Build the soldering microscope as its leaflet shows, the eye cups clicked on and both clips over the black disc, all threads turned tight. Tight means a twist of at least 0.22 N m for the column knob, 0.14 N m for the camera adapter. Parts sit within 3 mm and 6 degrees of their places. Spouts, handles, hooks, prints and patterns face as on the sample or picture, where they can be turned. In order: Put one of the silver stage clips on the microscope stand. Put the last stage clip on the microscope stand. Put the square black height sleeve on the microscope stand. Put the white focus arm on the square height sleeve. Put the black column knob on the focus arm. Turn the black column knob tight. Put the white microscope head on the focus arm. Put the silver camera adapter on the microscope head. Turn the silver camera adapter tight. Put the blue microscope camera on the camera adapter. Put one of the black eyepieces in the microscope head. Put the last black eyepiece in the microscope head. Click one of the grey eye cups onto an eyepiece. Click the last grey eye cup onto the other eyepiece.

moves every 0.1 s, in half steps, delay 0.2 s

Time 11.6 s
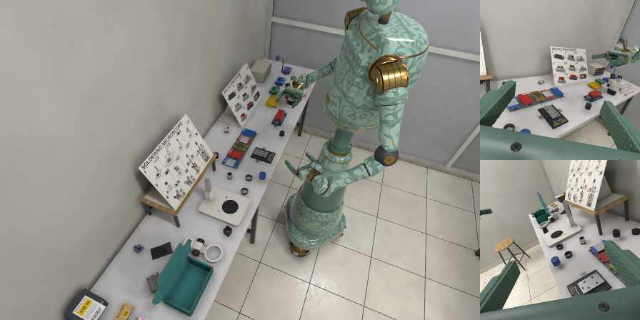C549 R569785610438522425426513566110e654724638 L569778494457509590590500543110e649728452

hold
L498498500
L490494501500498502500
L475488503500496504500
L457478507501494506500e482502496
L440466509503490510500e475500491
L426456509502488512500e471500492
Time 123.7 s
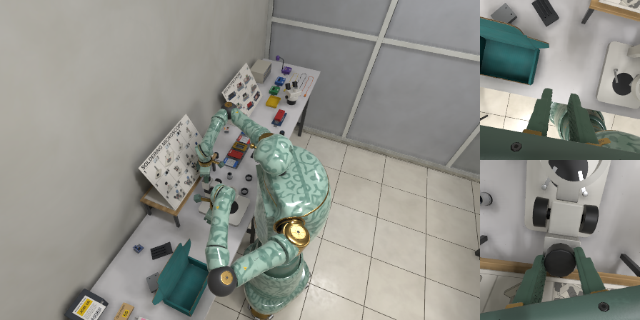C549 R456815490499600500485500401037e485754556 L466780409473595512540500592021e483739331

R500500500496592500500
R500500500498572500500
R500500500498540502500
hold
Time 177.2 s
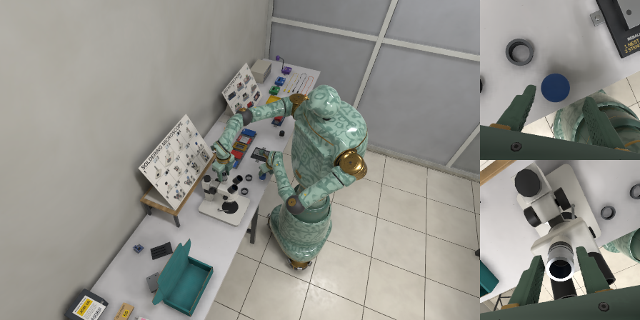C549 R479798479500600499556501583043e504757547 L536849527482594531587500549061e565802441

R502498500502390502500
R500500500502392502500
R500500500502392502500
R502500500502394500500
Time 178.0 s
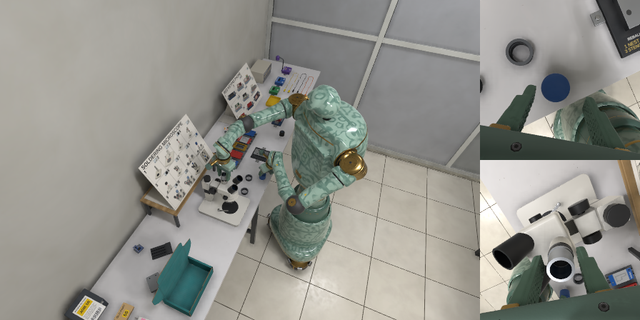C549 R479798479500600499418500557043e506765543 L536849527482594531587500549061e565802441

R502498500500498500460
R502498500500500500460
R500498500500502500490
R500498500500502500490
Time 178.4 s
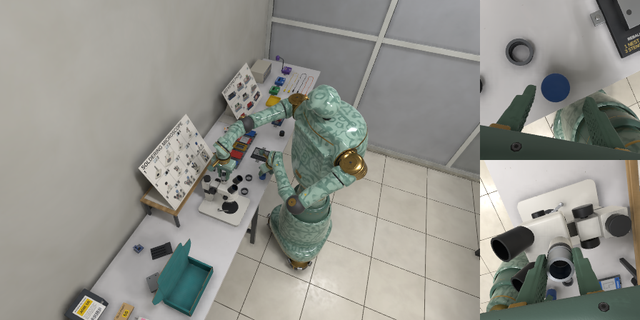C549 R479798479500600499412500547032e506766543 L536849527482594531587500549061e565802441

R500498500500500500490
hold
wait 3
R502498500500548500500
R502498500500596500500
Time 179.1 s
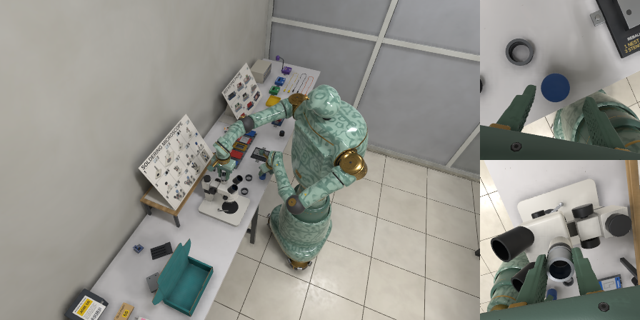C549 R479798479500600499412500547032e506766543 L536849527482594531587500549061e565802441

R502498500498612500500
R502498500498612500500
R502498500498612498500
R502498498498614498500
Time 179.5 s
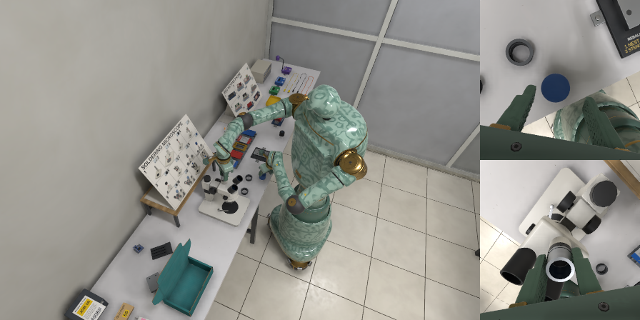C549 R479798479499600499461500592032e505762545 L536849527482594531587500549061e565802441

R502500498496614498500
R502500498496612500500
R502500498496614500500
R502500498496614500500
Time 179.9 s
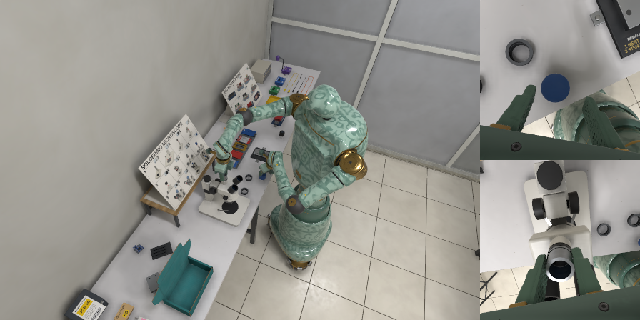C549 R479798479500600500545500589032e505756546 L536849527482594531587500549061e565802441

R502500498498614500500
R502500498498614500500
R500500498498614500500
R500500498498614500500
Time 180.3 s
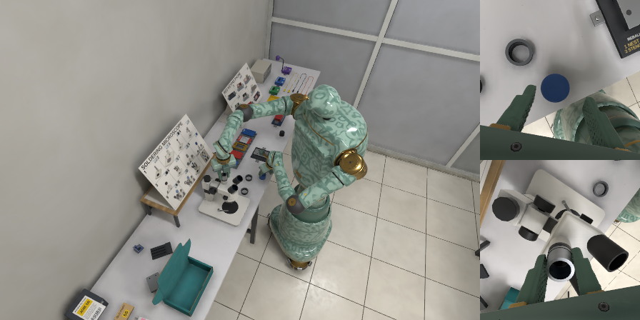C549 R479798479500600500597500523032e504750547 L536849527482594531587500549061e565802441

R500500498498614500500
R500500498498614500500
R498500498498612500500
R498500498498614500500e508468499
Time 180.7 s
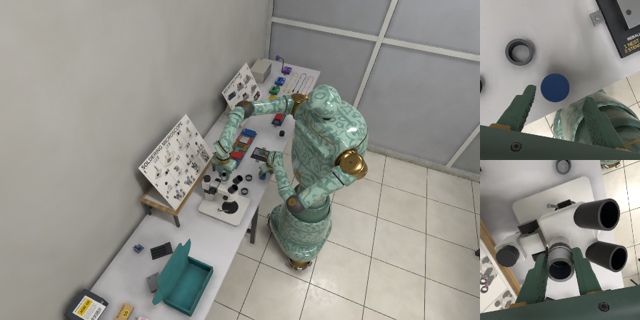C549 R479798479500600500581500441032e505745547 L536849527482594531587500549061e565802441

R498500500498612500500
R498500500498614500500
R498500500498614500500
R498500500498610502500
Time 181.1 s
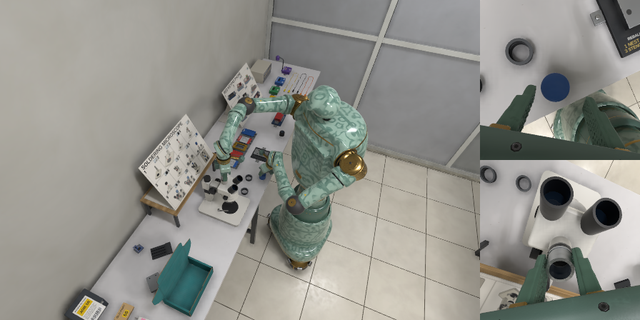C549 R480798479500600500508500400032e507738546 L536849527482594531587500549061e565802441

R498500502498594502500e504486502
R498500502498572502500
R498500502498542502500
hold
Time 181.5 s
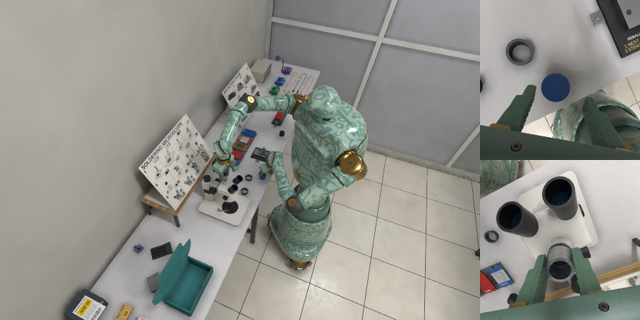C549 R480798479500600500437500423032e508734545 L536849527482594531587500549061e565802441

hold
R498500502500498502511
hold
hold
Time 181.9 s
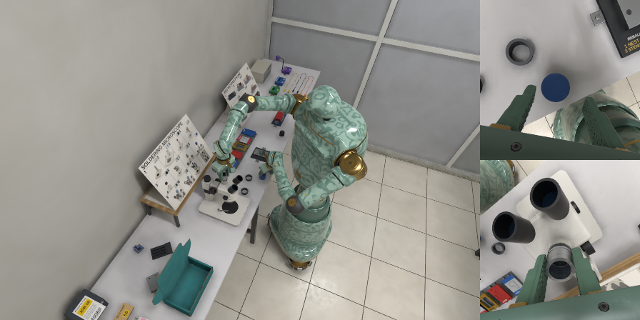C549 R479798479500600500428500431032e509733545 L536849527482594531587500549061e565802441

R502498500498500502500
R502498500498492502500
R502498500500454500500
R502500500502412500500
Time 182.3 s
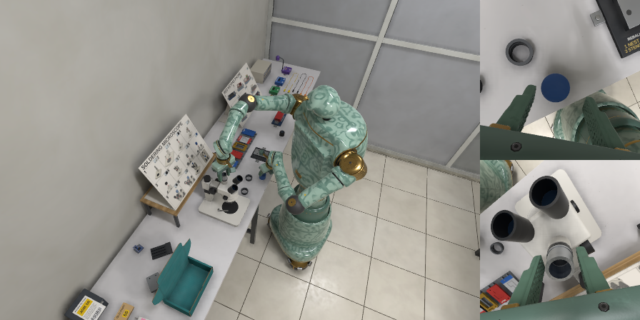C549 R479798479499600499428499430043e509733545 L536849527482594531587500549061e565802441

R500500500502394502500
R500498500500392502500
R502498500500392500500
R502500500502392500500
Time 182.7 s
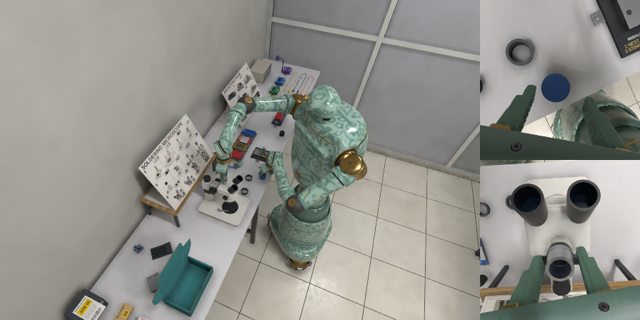C549 R479798479499600499485499401043e507737547 L536849527482594531587500549061e565802441

R500500500502392500500
R500500500502392502500
R500500500502392502500
R502498500502392500500
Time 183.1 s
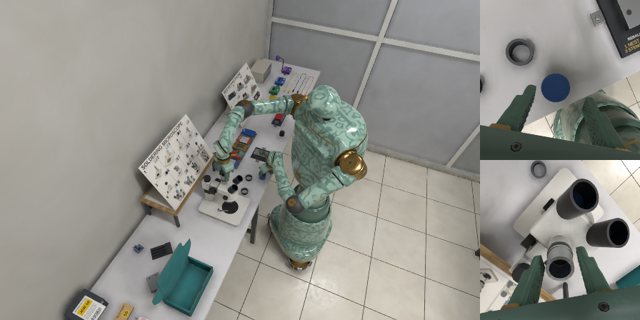C549 R479798479500600499563499422043e505744547 L536849527482594531587500549061e565802441

R502498500502392500500
R500500500500390502500
R502500500500392502500
R502500500502390502500
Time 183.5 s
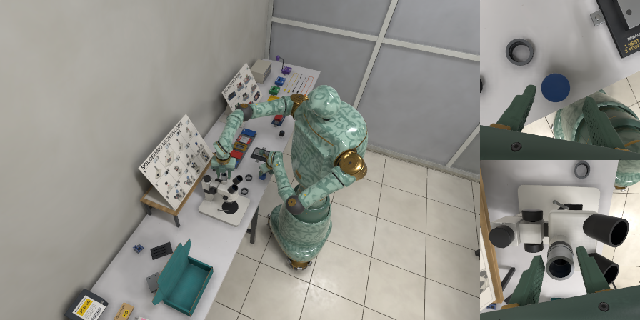C549 R479798479500600499600500494043e504749547 L536849527482594531587500549061e565802441

R502498500502390502500
R500498500502392500500
R500500500502392500500
R500500498502392502500
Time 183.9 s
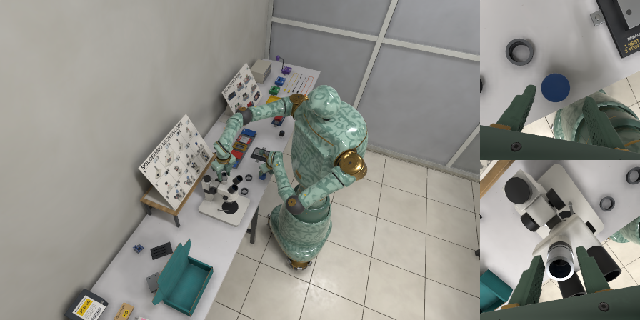C549 R479798479500600499571501570043e504755547 L536849527482594531587500549061e565802441

R502500498500392502500
R502500500500392502500
R500498502502390502500
R500498500502392502500
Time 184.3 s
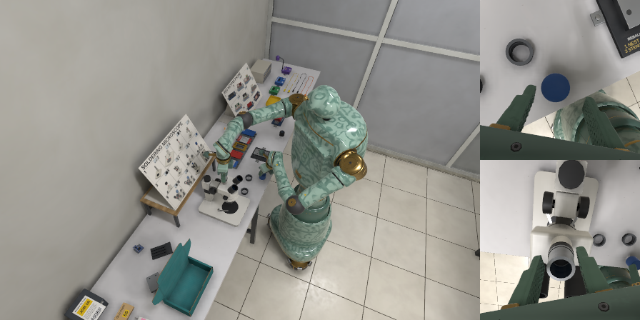C549 R479798479500600499497501600043e505761545 L536849527482594531587500549061e565802441

R502500498502392502500
R502500500502394502500e502508496
R502498502502410500500
R500498502500430500500e500500498
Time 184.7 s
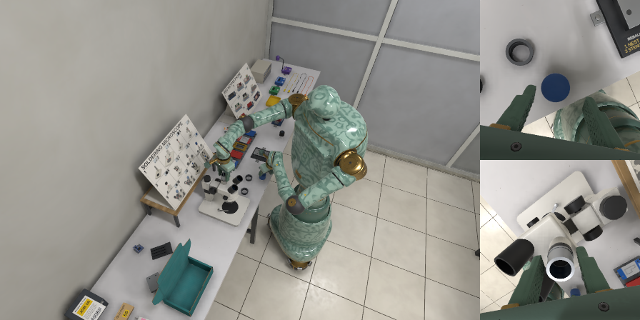C549 R479799479499600499424500565043e506765543 L536849527482594531587500549061e565802441

R502500500500462500500
R502498500500488500460
R502498500500498500460
R500500500500500500470
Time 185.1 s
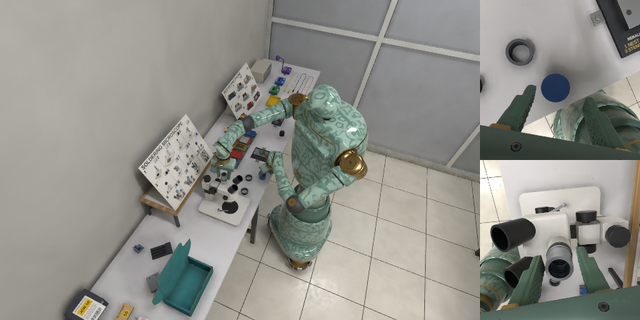C549 R479798479500600499404500528040e506766543 L536849527482594531587500549061e565802441

hold
hold
hold
R500500500500546500500
R500500500500594500500
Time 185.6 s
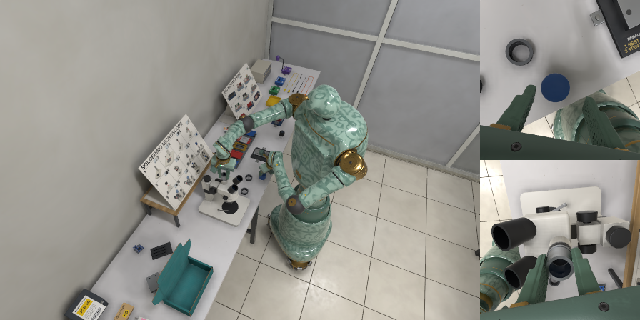C549 R479798479500600499404500527030e506766543 L536849527482594531587500549061e565802441

R500500500500610500500
R500500500498608500500
R500500500498608500500
R500500500498608498500
